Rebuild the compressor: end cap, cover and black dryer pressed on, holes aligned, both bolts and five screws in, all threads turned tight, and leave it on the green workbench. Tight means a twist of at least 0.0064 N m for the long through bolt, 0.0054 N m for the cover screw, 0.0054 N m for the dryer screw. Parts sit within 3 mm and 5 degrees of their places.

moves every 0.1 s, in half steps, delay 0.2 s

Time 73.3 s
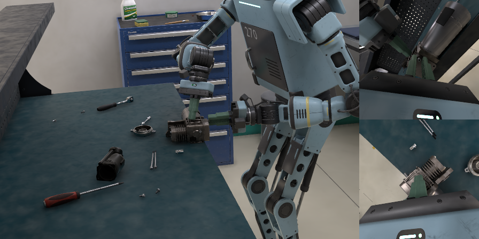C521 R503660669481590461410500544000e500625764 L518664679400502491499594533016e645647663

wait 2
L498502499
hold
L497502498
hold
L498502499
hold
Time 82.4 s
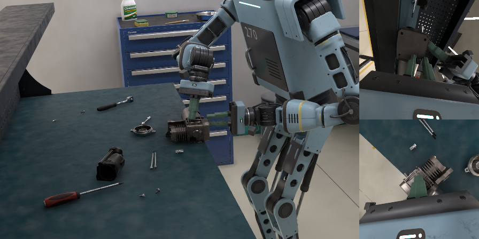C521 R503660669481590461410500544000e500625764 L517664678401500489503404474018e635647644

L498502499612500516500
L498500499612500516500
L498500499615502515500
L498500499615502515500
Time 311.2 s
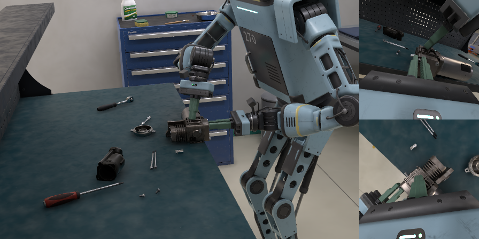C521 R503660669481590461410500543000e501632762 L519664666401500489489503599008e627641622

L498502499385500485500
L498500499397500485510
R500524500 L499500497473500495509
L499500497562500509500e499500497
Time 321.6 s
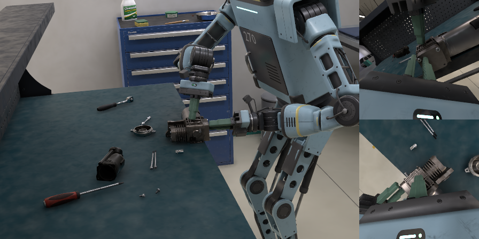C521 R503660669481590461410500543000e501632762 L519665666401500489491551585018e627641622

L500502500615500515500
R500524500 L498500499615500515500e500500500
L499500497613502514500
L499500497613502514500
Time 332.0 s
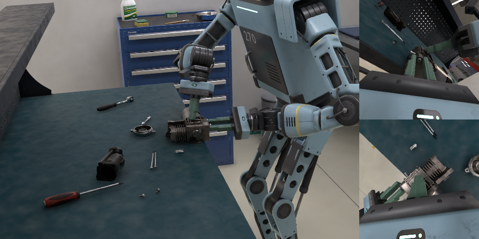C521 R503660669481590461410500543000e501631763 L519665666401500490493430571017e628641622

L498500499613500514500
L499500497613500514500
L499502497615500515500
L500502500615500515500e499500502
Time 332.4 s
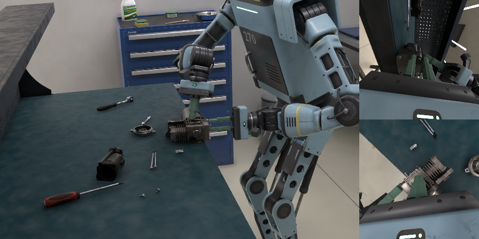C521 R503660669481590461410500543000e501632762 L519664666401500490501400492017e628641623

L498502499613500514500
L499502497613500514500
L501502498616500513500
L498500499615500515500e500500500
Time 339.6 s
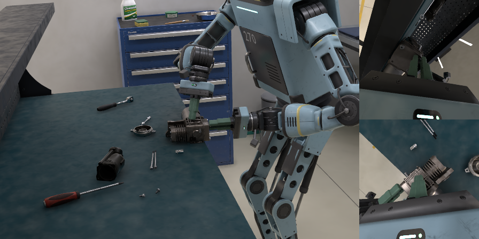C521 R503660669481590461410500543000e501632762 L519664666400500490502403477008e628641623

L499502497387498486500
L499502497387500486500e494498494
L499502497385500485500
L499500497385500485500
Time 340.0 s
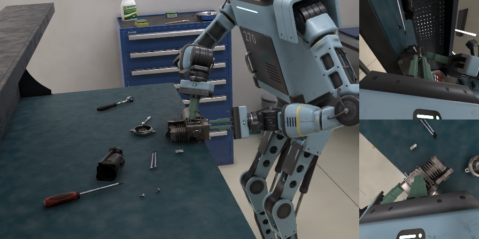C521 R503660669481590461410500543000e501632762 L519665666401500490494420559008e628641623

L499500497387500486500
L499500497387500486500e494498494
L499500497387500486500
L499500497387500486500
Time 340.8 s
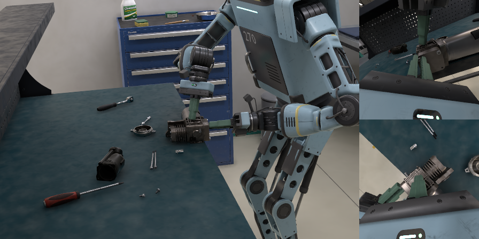C521 R503660669481590461410500543000e501632762 L519665666401501490493573568008e627641621

L500502500568500508500
L500502500607500512500
L498500499615500515500
L498500499615500515500e500500500
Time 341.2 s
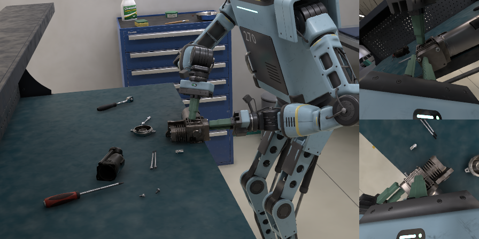C521 R503660669481590461410500543000e501631762 L519665666401500490491551586017e627641621

L498502499615500515500
L499502497613500514500
L500502500613500514500
L498500499615500515500e502502501
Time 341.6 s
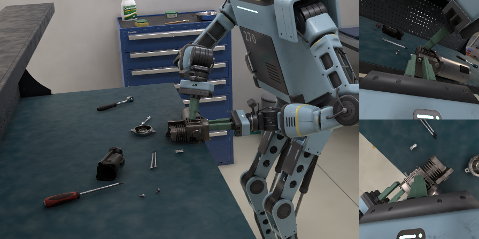C521 R503660669481590461410500543000e501631763 L519665666401500490490467594017e627641622

L499500497615500515500
L499500497613500514500
L498500499613500514500
L498502499615500515500e500500500
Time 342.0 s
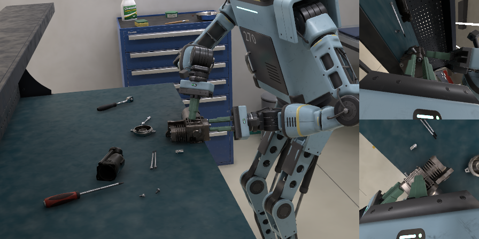C521 R503660669481590461410500543000e501632762 L519664666401500490496406535017e628641623

L499502497615500515500
L499502497614500512500
L500502500614500512500
L500502500615500515500e500500500
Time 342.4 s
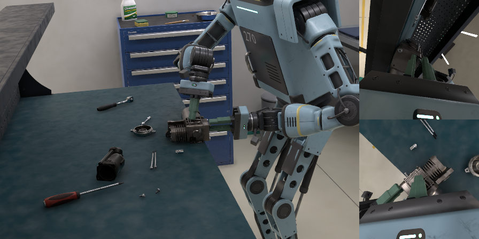C521 R503660669481590461410500543000e501631762 L519664666401500489504408461017e628641623

L498502499615500515500
L497500498613500514500
L498500499613500514500
L501502498615500515500e501500498
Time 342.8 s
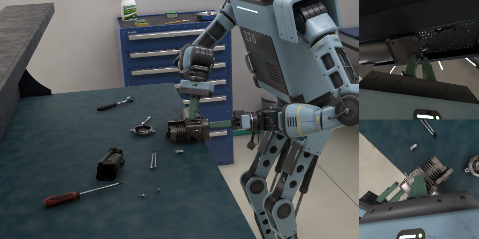C521 R503660669481590461410500543000e501631762 L519665666401500490510471405017e629642624

L499502497606500514500
L498500499565500508500
L498500499524500503500
hold
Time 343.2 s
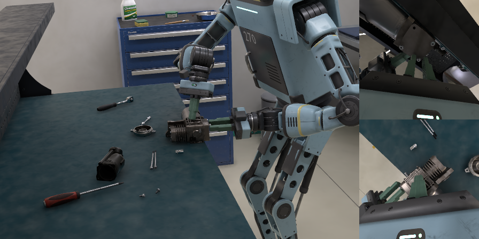C521 R503660669481590461410500543000e501632762 L519664666401500489509548413017e629642624

hold
L498502499450500494482
L498502499402500488500
L498500499387500486500e496498495
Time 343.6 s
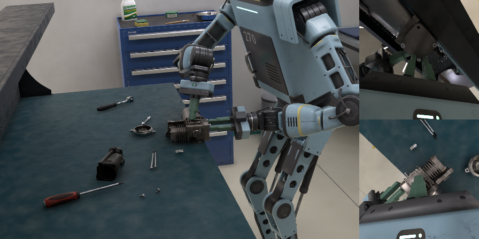C521 R503660669481590461410500543000e501632762 L519664666401500490510539408011e630642624

L498500499387500486500
L498500499387500486500
L498500499385500485500
L498500499385498485500e495500497
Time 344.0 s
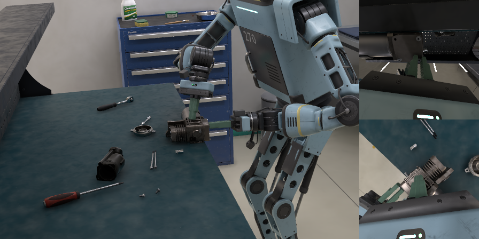C521 R503660669481590461410500543000e501631762 L519664666401500490509455411009e629642624

L498500499387498486500
L498500499387500486500
L498500499385500485500
L498500499385500485500
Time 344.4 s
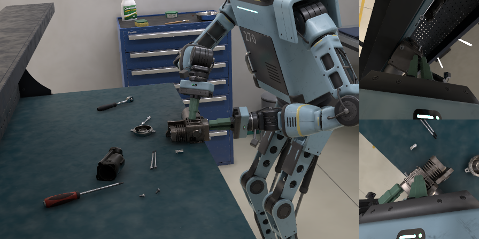C521 R503660669481590461410500543000e501631762 L519664666401500489502403477009e628642623

L498500499387500486500e494498494
L498500499387500486500
L498500499387500486500
L498500499387500486500
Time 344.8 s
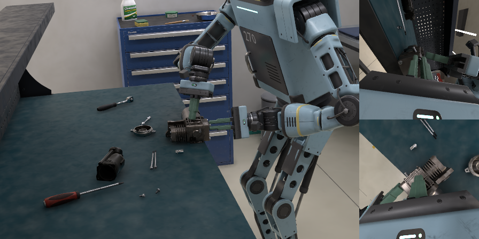C521 R503660669481590461410500543000e501631762 L519664666401500489493420559009e628641623

L498500499385500485500
L498500499385500485500e494498494
L498500499387500486500
L498500499387500486500
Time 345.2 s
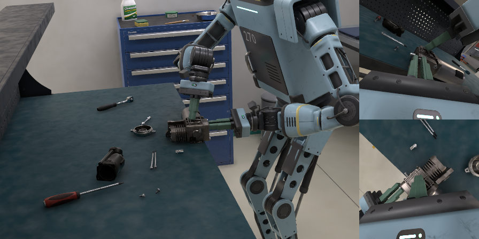C521 R503660669481590461410500543000e501631763 L519664666401500489489494599009e627641622

L498500499385500485500
L498500499385500485500
L500500500402502488510e493498491
L500500500482502499509
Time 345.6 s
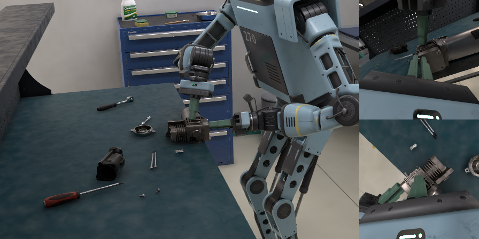C521 R503660669481590461410500543000e501631763 L519664666401500489493573568009e627641622

L498500499569500509500
L499502497607500512500
L499502497613500514500e502500501
L498502499615500515500
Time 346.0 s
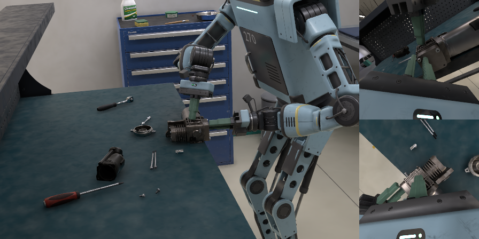C521 R503660669481590461410500543000e501632762 L519664666401500490491551585018e627641622

L498502499615500515500
L500502500615500515500
L499502497613500514500e500498500
L499502497613500514500
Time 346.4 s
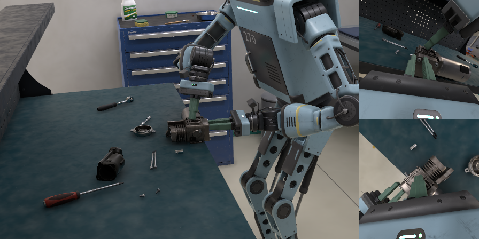C521 R503660669481590461410500543000e501632762 L519664666401500489490467594018e628642623

L499500497615500515500
L498502499615500515500
R500524500 L498500499615500515500e500500500
L500502500613502514500
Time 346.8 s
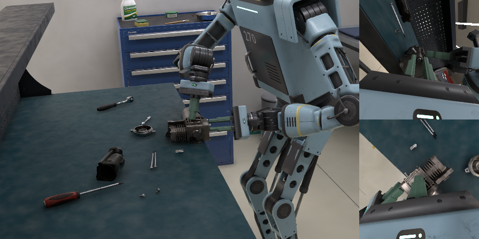C521 R503660669481590461410500543000e501631763 L519664666401500489497406535018e628642623

L499500497613502514500
R500522500 L499502497616500513500
L498502499616500513500e502502501
L498500499613500514500
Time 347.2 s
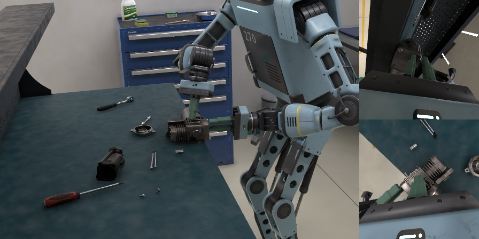C521 R503660669481590461410500543000e501631763 L519664666401500490505413451018e629641624

L498500499613500514500
L498502499615500515500e500500500
L499502497615500515500
L499500497613500514500
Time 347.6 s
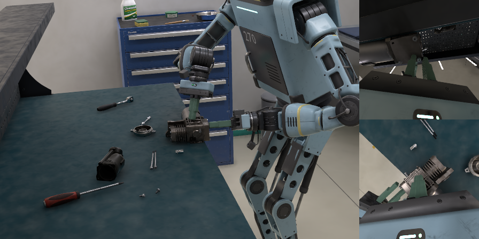C521 R503660669481590461410500543000e501631762 L519664666401500489510482402018e629642624

L498500499606500514500
L498502499567500509500
hold
L499500497503500499500
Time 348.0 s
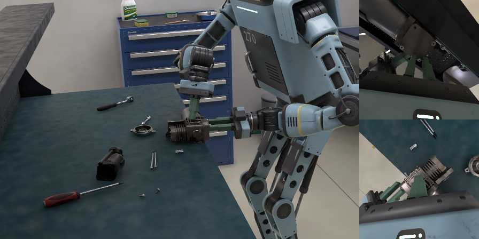C521 R503660669481590461410500543000e501631762 L519664666401500489509548413018e630642625

hold
hold
L498502499453500493482e494498494
L498502499405500487500
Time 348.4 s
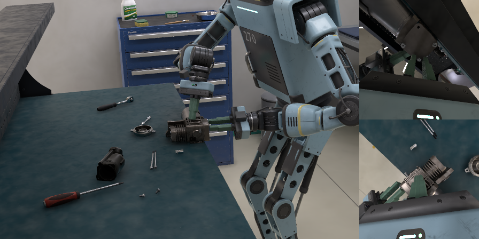C521 R503660669481590461410500543000e501631762 L519664666401500489509552415018e630642625

L498500499389500487500
L498502499387500486500
L498502499385500485500
L499502497386500483500e497498493
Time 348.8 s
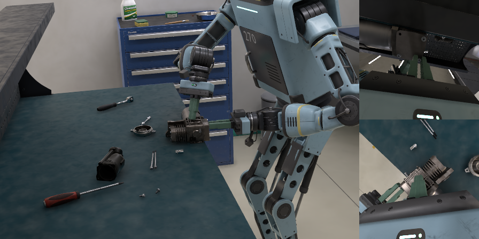C521 R503660669481590461410500543000e501631763 L519664666401500490510487401009e629642624

L499502497388500484500
L499502497387500486500
L499500497385500485500
L499500497385498485500
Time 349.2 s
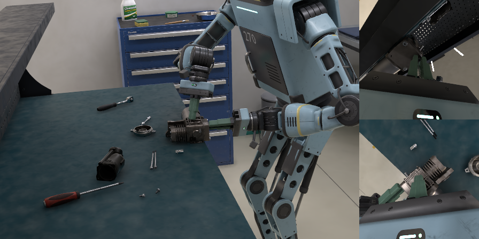C521 R503660669481590461410500543000e501632762 L519664666401500490504410456009e629641623

L499500497386500488500e494498494
L499500497387500486500
L499500497387500486500
L499500497387500486500
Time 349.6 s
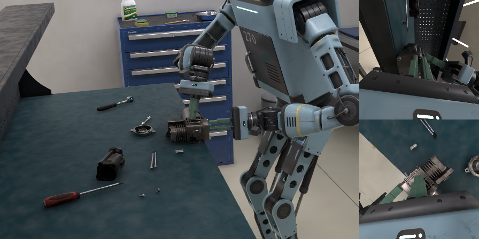C521 R503660669481590461410500543000e501632762 L519664666401500490496409540009e628641623

L499500497384500487500e496498495
L501500498386500488500
L501500498387500486500
L501500498387498486500e495500497
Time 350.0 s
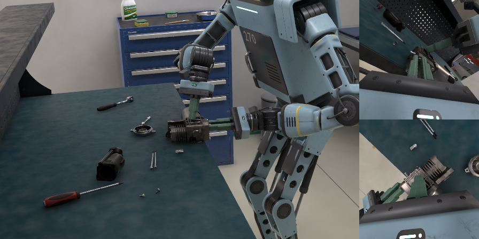C521 R503660669481590461410500543000e501631762 L519665666400500490491462592009e628641622

L500500500387500486500
L500500500385500485500
L500500500385500485500
L500500500402500488510
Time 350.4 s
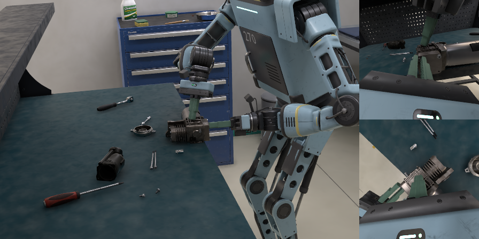C521 R503660669481590461410500543000e501632762 L519665666401500490491546588009e627641622

L500500500482502499509
L500500500569500509500e499498497
L499502497607500512500
L499502497613500514500
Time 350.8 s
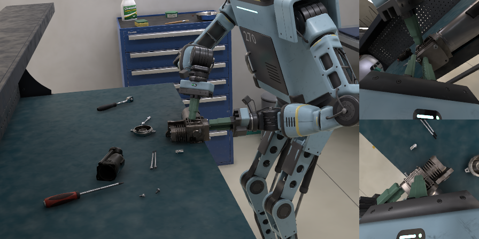C521 R503660669481590461410500543000e501631762 L519664666401500489492568573018e627641621

L499502497615500515500
L498500499615500515500e502502501
L498500499615500515500
L498500499615500515500
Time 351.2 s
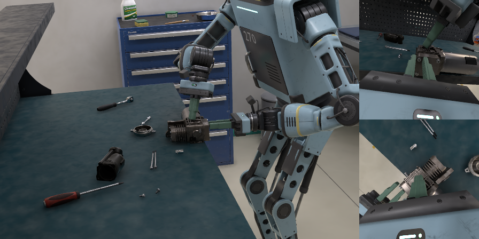C521 R503660669481590461410500543000e501631763 L519664666401500490490498599018e628641622

L498502499613500514500
L499502497613500514500e498498499
L499502497615500515500
L499500497615500515500
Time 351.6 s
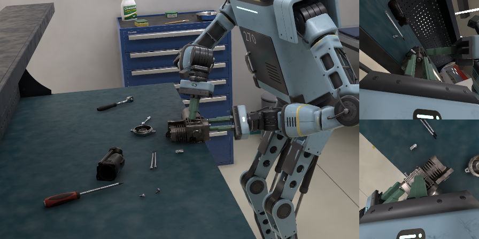C521 R503660669481590461410500543000e501631762 L519664666401500490494416554018e628641623

L498502499613500514500
L498502499613500514500e500502500
L500502500615500515500
L498500499615500515500
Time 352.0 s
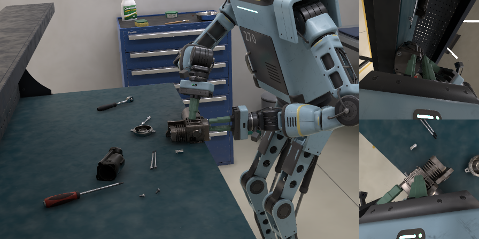C521 R503660669481590461410500543000e501631762 L519664666401500489503404471018e628642623

L498500499615502515500
L499500497615502515500e501498498
L499502497613500514500
L498502499613500514500
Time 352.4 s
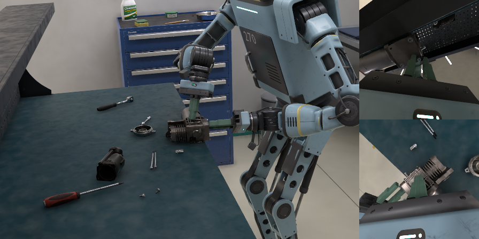C521 R503660669481590461410500543000e501632762 L519664666401500490510461408018e629642624

L500502500615500515500e500500500
L499500497607500512500
L498500499566502507500
L498502499
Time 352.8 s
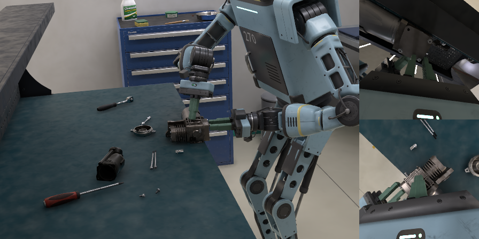C521 R503660669481590461410500543000e501631762 L519664666401500489510544410018e629642624

L499502497503500502500
hold
hold
L498500499453500493482
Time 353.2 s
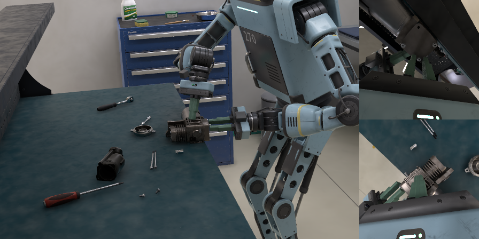C521 R503660669481590461410500543000e501631762 L519664666401499490508553415018e629642624

L498500499408498487500
L499502497391498484500
L499502497388500484500e494498494
L498502499386500483500
